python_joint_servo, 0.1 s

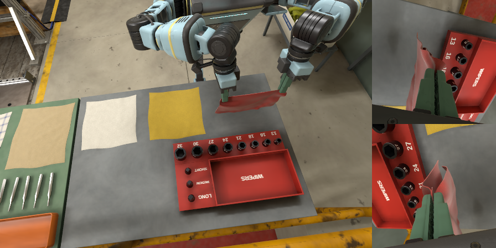R joints 145 25 -87 79 -83 93 -35, 614 -113 206, 24 9 -97, -97 0 -24, 3. L joints 146 22 -88 79 -83 92 -32, 612 95 207, 26 -7 -96, 97 0 26, 2. Torso joints 277. Base. Camera 957 -262 775, -42 0 -91, 13 99 -6
right.servo_j([2.529, 0.430, -1.511, 1.385, -1.450, 1.617, -0.606])
right.gripper.move(0.003)
left.servo_j([2.546, 0.390, -1.530, 1.384, -1.454, 1.607, -0.566])
left.gripper.move(0.002)
torso.move(0.277)
base.move(0.000, 0.000, 0.000)

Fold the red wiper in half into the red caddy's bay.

right.servo_j([2.530, 0.431, -1.511, 1.385, -1.450, 1.618, -0.607])
right.gripper.move(0.005)
left.servo_j([2.547, 0.388, -1.530, 1.382, -1.454, 1.609, -0.566])
left.gripper.move(0.005)
base.move(0.053, -0.005, 0.001)
